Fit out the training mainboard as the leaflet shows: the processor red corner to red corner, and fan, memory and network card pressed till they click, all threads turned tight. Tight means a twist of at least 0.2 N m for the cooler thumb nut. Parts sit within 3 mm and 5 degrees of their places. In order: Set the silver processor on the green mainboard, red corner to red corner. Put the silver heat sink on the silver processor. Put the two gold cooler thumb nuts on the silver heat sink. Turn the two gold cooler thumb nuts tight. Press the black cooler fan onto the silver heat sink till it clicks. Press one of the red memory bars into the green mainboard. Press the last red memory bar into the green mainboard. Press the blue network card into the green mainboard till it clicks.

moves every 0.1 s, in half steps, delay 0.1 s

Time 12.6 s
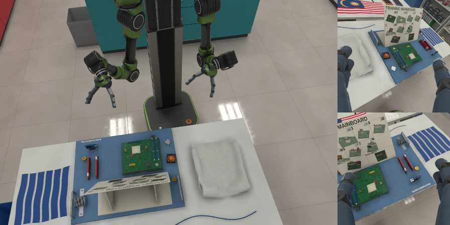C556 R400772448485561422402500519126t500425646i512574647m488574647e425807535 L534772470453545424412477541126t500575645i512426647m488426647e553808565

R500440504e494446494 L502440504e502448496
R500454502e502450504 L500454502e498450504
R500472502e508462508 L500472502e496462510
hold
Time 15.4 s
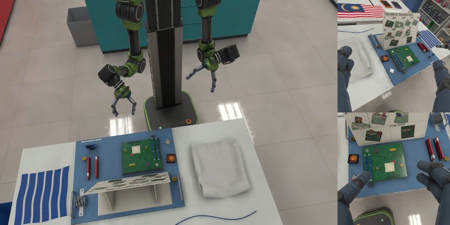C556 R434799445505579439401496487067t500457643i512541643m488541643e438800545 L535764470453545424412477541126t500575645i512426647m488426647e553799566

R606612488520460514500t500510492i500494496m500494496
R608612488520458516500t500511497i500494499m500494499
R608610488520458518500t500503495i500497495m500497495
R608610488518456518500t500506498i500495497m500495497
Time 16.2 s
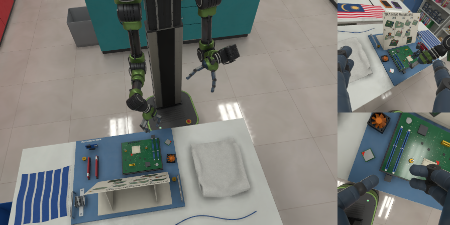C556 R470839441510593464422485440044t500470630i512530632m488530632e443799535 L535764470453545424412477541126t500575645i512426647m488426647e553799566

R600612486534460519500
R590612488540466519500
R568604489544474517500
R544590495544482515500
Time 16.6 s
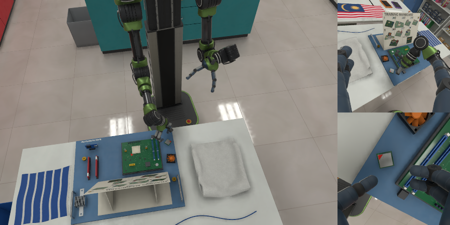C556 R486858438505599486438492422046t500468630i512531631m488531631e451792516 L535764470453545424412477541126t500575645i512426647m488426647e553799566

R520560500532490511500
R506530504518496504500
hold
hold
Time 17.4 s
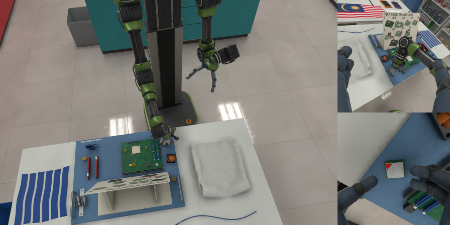C556 R488866439501600501441501419046t500468630i512531631m488531631e455785504 L535764471453545424412477541126t500573646i512428647m488428647e553799566

R498504502 Lt500489500i500511500m500511500
R498506502 Lt500489500i500511500m500511500
R498508502 Lt500489500i500511500m500511500
R500510502 Lt500489500i500511500m500511500
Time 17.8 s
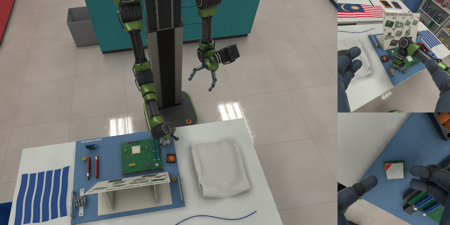C556 R488867439501600501441501419046t500468630i512531631m488531631e455785504 L535764471453545424412477541101t500560646i512441647m488441647e553799566

R500514502 Lt500489500i500511500m500511500
R500512502 Lt500489500i500511500m500511500
R500512502 Lt500489500i500511500m500511500
R500512502 Lt500489500i500511500m500511500
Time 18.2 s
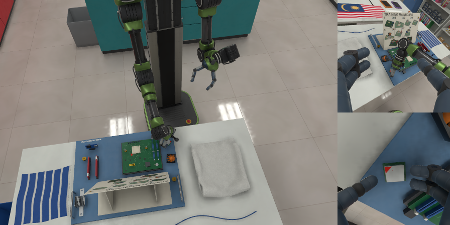C556 R488870439501600501441501419046t500468630i512531631m488531631e455784502 L535764470453545424412477541071t500544646i512457647m488457647e553799566

R500512502 Lt500489500i500512500m500512500
R500512502 Li500507500m500507500
R498512502 Lt500493498i500506499m500506499
R498512502 Lt500498500i500502500m500502500
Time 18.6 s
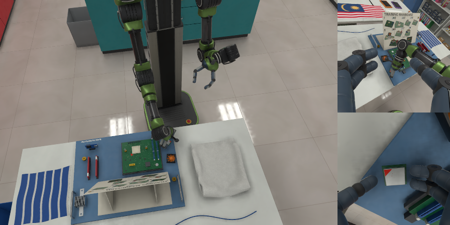C556 R488872439501600501441501419046t500468630i512531631m488531631e456784501 L535764471453545424412477541049t500533646i512467647m488467647e553799566

R498512502 Lt500494499i500505499m500505499
R500512502 Lt500483496i500513497m500513497
R500498502 Lt500498500i500502500m500502500
Lt500491498i500508499m500508499
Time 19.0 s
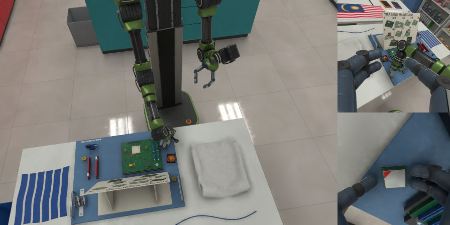C556 R488873439501600501441501419046t500468629i512531630m488531630e456783500 L535763471453545424412477541030t500522643i512476645m488476645e553799566

Lt500485495i500513497m500513497
Lt500478490i500518494m500518494
Lt500485493
Lt500494497i500506498m500506498
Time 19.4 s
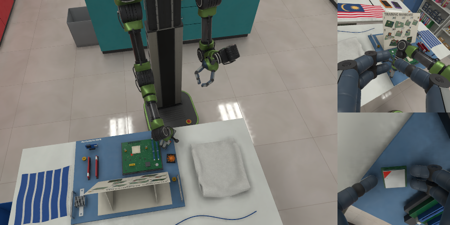C556 R488873438501600501441501419046t500468629i512531630m488531630e456783501 L535764470453545424412477541001t500506637i512489641m488489641e553799566

Rt500501500 Lt500522509i500484506m500484506
Lt500527510i500479507m500479507
Lt500522507
Li500492501m500492501
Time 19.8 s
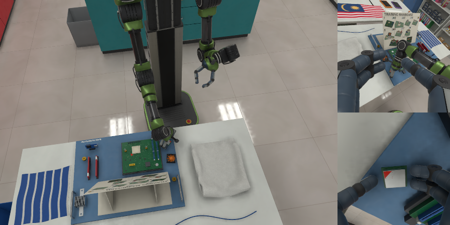C556 R488873439501600501441501419046t500468629i512531630m488531630e456783501 L535764471453545424412477541036t500527645i512474647m488474647e553799566

Li500497500m500497500
Rt500504500i500496500m500496500
R498496502t500505500i500495500m500495500
R498494502t500505500i500495500m500495500
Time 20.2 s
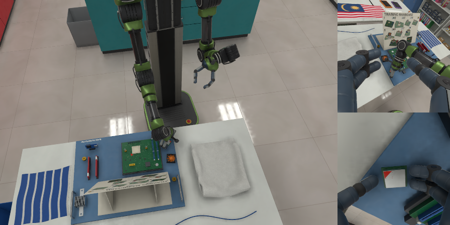C556 R488873439501600501441501419040t500471630i512528630m488528630e456783501 L535764471453545424412477541042t500530645i512471647m488471647e553799566

Rt500505500i500495500m500495500
Rt500505500i500495500m500495500
Rt500505500i500495500m500495500
Rt500505500i500495500m500495500
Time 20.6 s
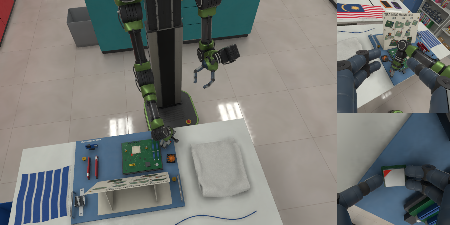C556 R488872439501600501441501419029t500477629i512523630m488523630e456784501 L535764471453545424412477541042t500530645i512471647m488471647e553799566

Rt500505500i500495500m500495500
Rt500501500i500499500m500499500
Rt500503498i500498499m500498499
hold
Rt500504498i500497499m500497499
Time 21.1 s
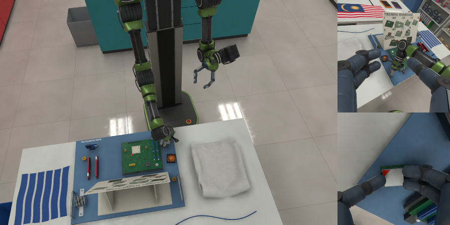C556 R488872438501600501441501419022t500481628i512520630m488520630e456784501 L535764471453545424412477541042t500530645i512471647m488471647e553799566

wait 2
R500498504
R500496504t500503499i500496499m500496499
R500494502t500504499
R500490502
R500484502t500506497i500495498m500495498
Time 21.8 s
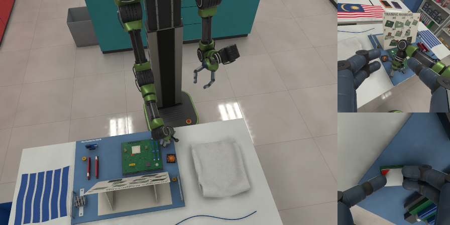C556 R488871439501600501441501419022t500481629i512520631m488520631e455784502 L535764470453545424412477541042t500530645i512471647m488471647e553799566

R498464502500510500500
R496442500500522500500t500507496i500494497
R484424496500542500500t500508496m500494498
R472424493500558500500
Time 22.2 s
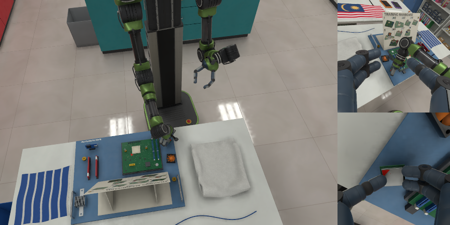C556 R488864438501600501433501426022t500481629i512520631m488520631e453787506 L535764470453545424412477541042t500530645i512471647m488471647e553799566

R458434491500568500500t500509495i500493497m500493497
R450450489500572500500
R444464487500574500500t500510495i500492497m500492497
R442476485500574500500
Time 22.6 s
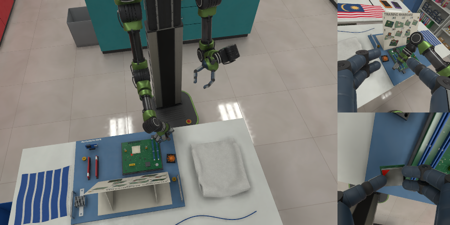C556 R480854436501600500409501459021t500481629i512520631m488520631e448792514 L535764471453545424412477541042t500530645i512471647m488471647e553799566

R442484485500574500500
R442490487500574500500
R444492487498574500500
R444496487498574500500
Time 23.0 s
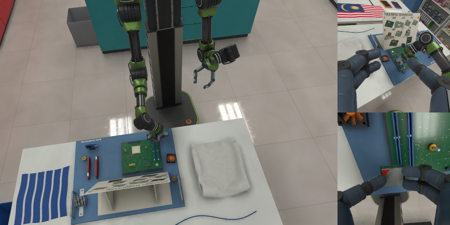C556 R470852433501600501400501501021t500481629i512520631m488520631e444794520 L535764470453545424412477541042t500530645i512471647m488471647e553799566

R446496485498574500500
R446498487500574500500
R446498487500574502500
R444498487498572502500
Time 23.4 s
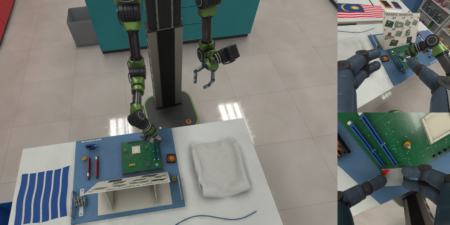C556 R461852431501600500410501544021t500481629i512520631m488520631e442796525 L535764471453545424412477541042t500530645i512471647m488471647e553799566

R442498485498572502500
R442498487498572502500
R440500485498574500500
R436502483498574500500
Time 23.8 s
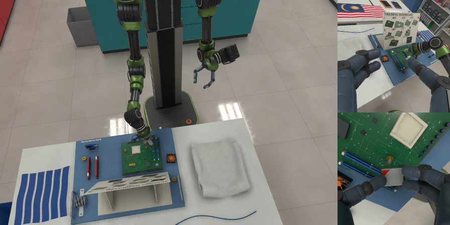C556 R451852428501600500436501577021t500481629i512520631m488520631e441797528 L535764471453545424412477541042t500530645i512471647m488471647e553799566

R432508483500574500500
R430514483500572502500
R438530485500562502500
R452542489498550502500
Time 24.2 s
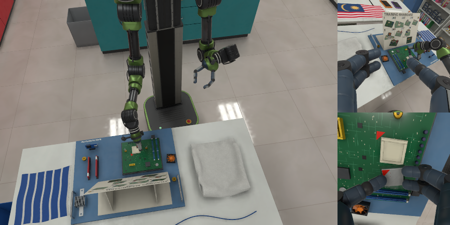C556 R440854424501600500473500596021t500481629i512520631m488520631e440797528 L535764470453545424412477541042t500530645i512471647m488471647e553799566

R472536493498530502500
hold
hold
hold
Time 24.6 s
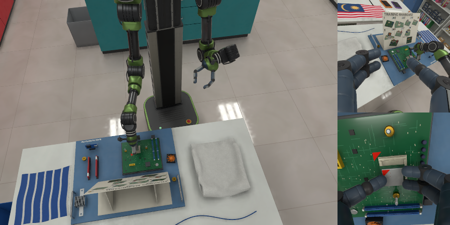C556 R436859423500600499486501599021t500481629i512520631m488520631e439797528 L535764470453545424412477541042t500530645i512471647m488471647e553799566

hold
R500508502
R502518502498500498500
R502526504
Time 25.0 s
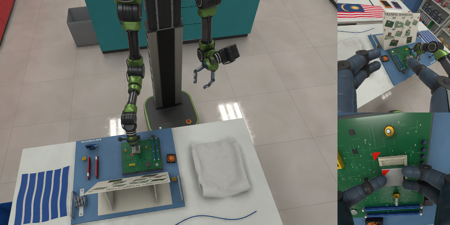C556 R436861423500600499486501599021t500481629i512520631m488520631e439797528 L535764471453545424412477541042t500530645i512471647m488471647e553799566

R502526504498500496500
R500518504
hold
hold
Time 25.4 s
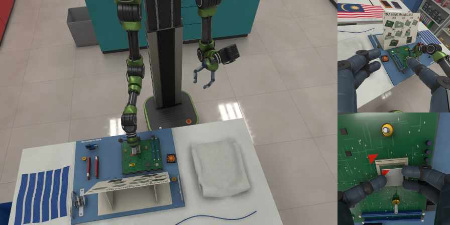C556 R436864424502600498486502599021t500481629i512520631m488520631e439797528 L535764470453545424412477541042t500530645i512471647m488471647e553799566

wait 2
R500500500
R500502500502500500500
R500504500
R500506500
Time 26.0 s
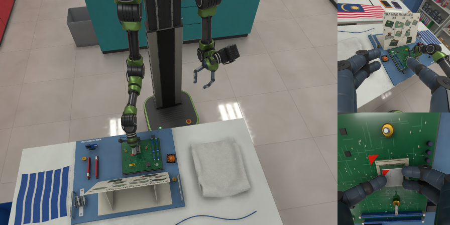C556 R436865423502600499486501599021t500481629i512520631m488520631e439797527 L535764470453545424412477541042t500530645i512471647m488471647e553799566

R500508500
R500508502
R502508502
R500498502
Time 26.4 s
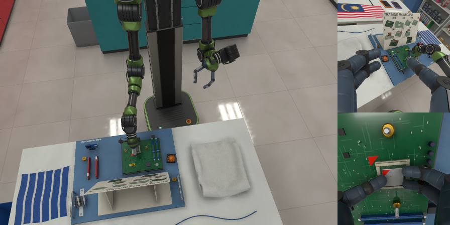C556 R436866423501600499486501599021t500481629i512520631m488520631e439797527 L535763471453545424412477541042t500530645i512471647m488471647e553799566

hold
R500498502
hold
hold
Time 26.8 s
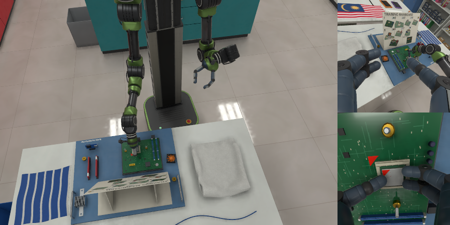C556 R436866423501600499486501599021t500481629i512520631m488520631e439797527 L535764470453545424412477541042t500530645i512471647m488471647e553799566

hold
Rt500506497i500495498m500495498
R500496502t500501500i500499500m500499500
Rt500499500i500501500m500501500
Rt500497500i500503500m500503500
R500494502t500496500i500505500m500505500
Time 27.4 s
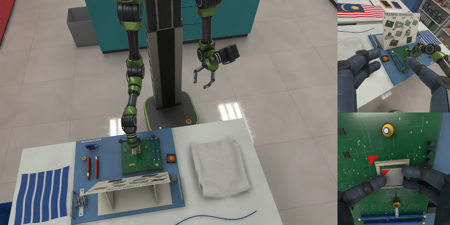C556 R436865423502600499486501599023t500480629i512521631m488521631e439797527 L535764470453545424412477541042t500530645i512471647m488471647e553799566

R500490502t500491500i500508500m500508500
R500478502
R500460502498500502500
R498420508488496510500
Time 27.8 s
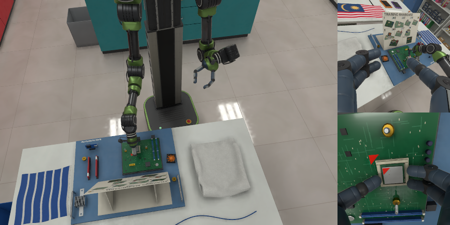C556 R436863423502600499486501599038t500472629i512527631m488527631e439797527 L535764470453545424412477541042t500530645i512471647m488471647e553799566

R494380518476494520500m500500499
R487352530461490531500
R481342538449488539500
R479340542441486547500
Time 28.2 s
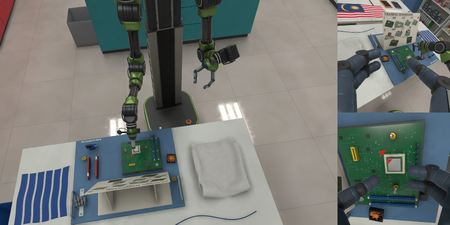C556 R434841426487597480480518596040t500471629i512528631m488528630e440800541 L535764470453545424412477541042t500530645i512471647m488471647e553799566

R477340542435484551500
R477340540437484551500
R477344540441486547500
R477358536451488539500
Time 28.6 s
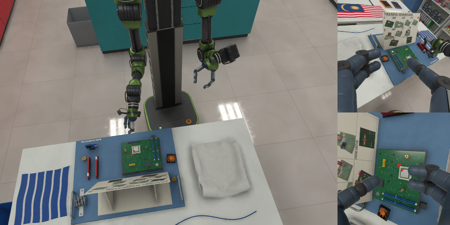C556 R430814432466577445463543583040t500471629i512528631m488528630e441800561 L535763471453545424412477541042t500530645i512471647m488471647e553799566

R481382530463492529500
R488422518478496518500
hold
hold
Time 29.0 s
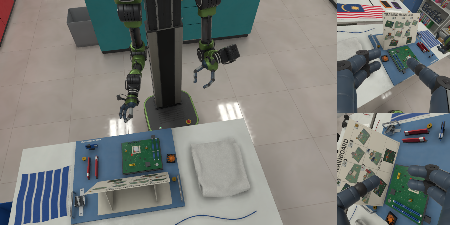C556 R428798435460562433455550573040t500471629i512528631m488528630e440799568 L535763471453545424412477541042t500530645i512471647m488471647e553799566

R498498502
hold
hold
B501497501
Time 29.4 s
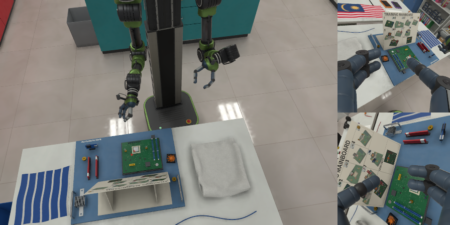C556 R427798435459561432454551573040t500471629i512528631m488528630e441799568 L535764470453545424412477541042t500530645i512471647m488471647e553799566

R500498502 B502488505
B504475510
B507461515
B510450519
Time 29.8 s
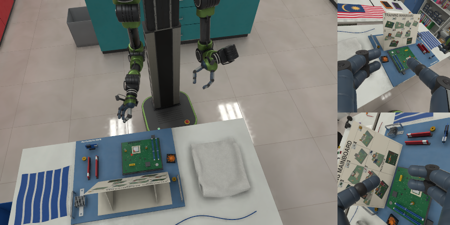C556 R424797431461561431452550572040t500471629i512528631m488528630e433799563 L531764469454545423411476539042t500530645i512471647m488471647e545799564

B511442522
B512438523
B512437524
B512440523
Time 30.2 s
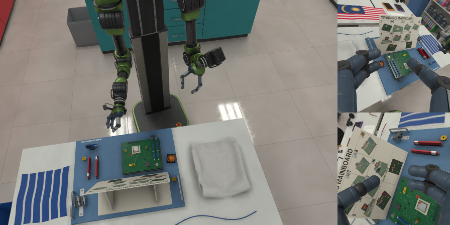C556 R410798415466562429448551569040t500471629i512528631m488528630e412799549 L514763460460545421409477533042t500530645i512471647m488471647e524799556

B511447521
B509456517
B506467513
B503480508
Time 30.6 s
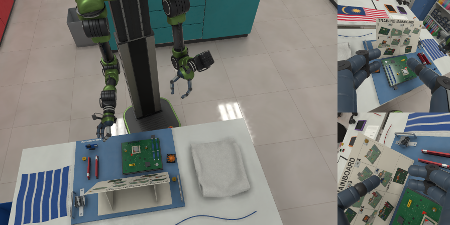C556 R401798402469562428445551566040t500471629i512528631m488528630e396799536 L503764452464546419407477528042t500530645i512471647m488471647e508799550

hold
hold
hold
hold
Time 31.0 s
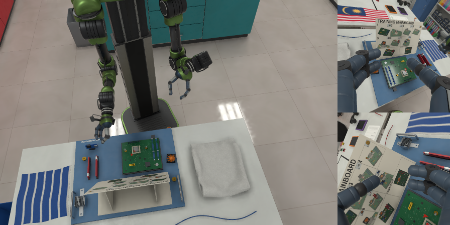C556 R401797402470561427444551566040t500471629i512528631m488528630e395799535 L503763453464545418407477528042t500530645i512471647m488471647e507799549

hold
hold
hold
hold
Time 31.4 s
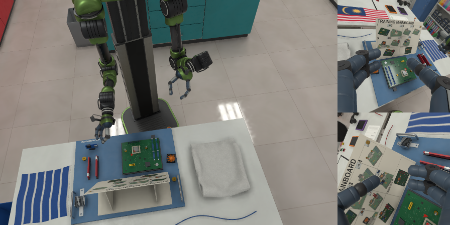C556 R401798402470562427444551566040t500471629i512528631m488528630e395799535 L502764452464545418407477528042t500530645i512471647m488471647e507799549

hold
hold
hold
hold
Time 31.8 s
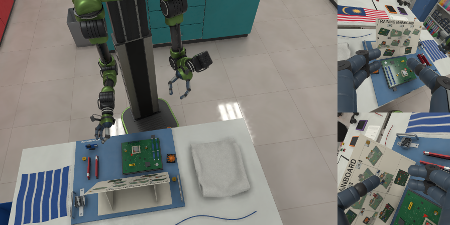C556 R401798402470561427444551566040t500471629i512528631m488528630e395799535 L502764452464545418407477528042t500530645i512471647m488471647e507799549

hold
R498504502 L498504502
R500516502e500518500 L500516502e500518500
R500534502e500536500 L500534504e500536500
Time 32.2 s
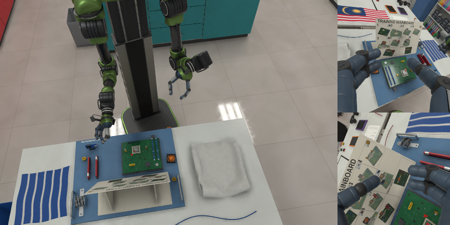C556 R401798402470561427444551566040t500471629i512528631m488528630e395799535 L502764452464545418407477528042t500530645i512471647m488471647e506799550

R500552502e500552500 L500552502e500552500
R500564502e500554502 L500564502e498556506
R500562502e500554502 L500562502e498554504
R500560502e500554502 L498558502e498554504
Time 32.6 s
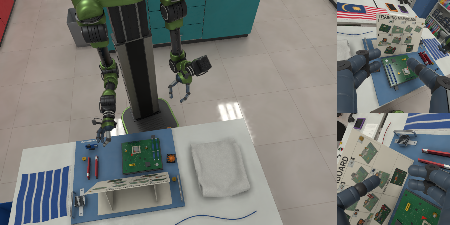C556 R401808402470561427444551566040t500471629i512528631m488528630e395808536 L502774452464545418407477528042t500530645i512471647m488471647e506808550

R498552502e500554500 L498552502e500554500
R498550502e500554498 L498550502e500554498
R498550502e500554498 L500550502e500554498
R500552502e500554500 L500552502e500554500
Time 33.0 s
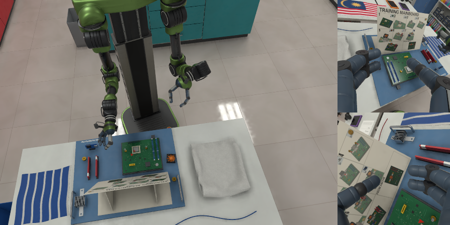C556 R401817402470561427444551566040t500471629i512528631m488528630e395817536 L502783452464545418407477528042t500530645i512471647m488471647e506818550

R500552502e500554500 L500552502e500554500
R500550502e500554498 L500550502e502552498
R500540502e500554496 L500540504e504552492
R500526502e500540494 L500526502e506538490
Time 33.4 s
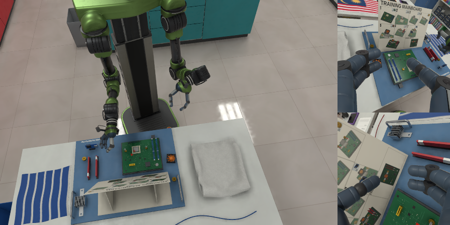C556 R401826402470561427444551566040t500471629i512528631m488528630e395826536 L502792452464545418407477528042t500530645i512471647m488471647e506826550

R500510502 L500510502
hold
hold
hold
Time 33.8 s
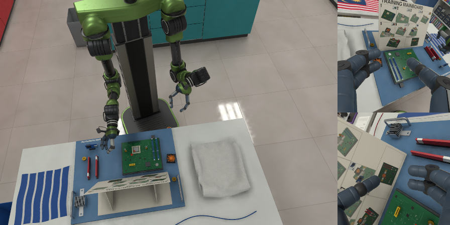C556 R401827402470561427444551566040t500471629i512528631m488528630e395829535 L502793452464545418407477528042t500530645i512471647m488471647e507829549

hold
hold
Rt500497503i500502502m500503503
Rt500486512i500512510m500513511
Rt500470517i500529516m500530516
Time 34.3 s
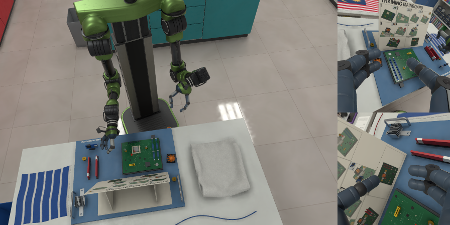C556 R401828402470561427444551566049t500466634i512532635m488532635e395829535 L502793452464545418407477528042t500530645i512471647m488471647e507829549

Rt500461513i500537513m500537513
Rt500472505i500531505m500530505
Rm500516500
Rt500493499i500507499m500507499
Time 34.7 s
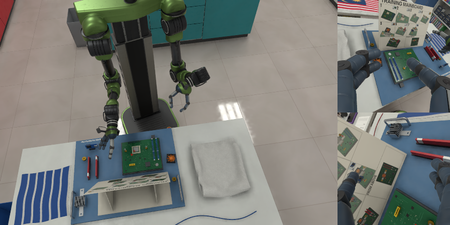C556 R401828402470561427444551566123t500430647i512570647m488570647e395829535 L502793452464545418407477528042t500530645i512471647m488471647e507829549

hold
Rt500498499i500499500m500499500
R482504492504502498500t500510500i500490500m500490500
R458514477508504496500t500512500i500488500m500488500
R429524455516510492500t500511499i500490499m500489499
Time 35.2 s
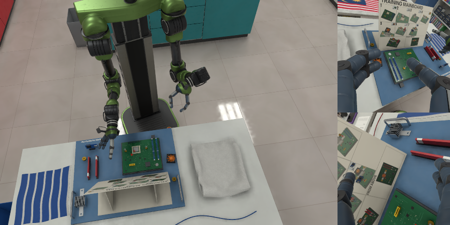C556 R400828401470562428445550567119t500431646i512567647m488567647e396829533 L502793452464545418407477528042t500530645i512471647m488471647e507829549

R407534434526514490500t500510499i500490499m500489499
R400534412534520487500t500511500i500489500m500489500
R404534396540522485500t500512500i500488500m500489500
R416530384544524483500t500503500i500497500m500497500
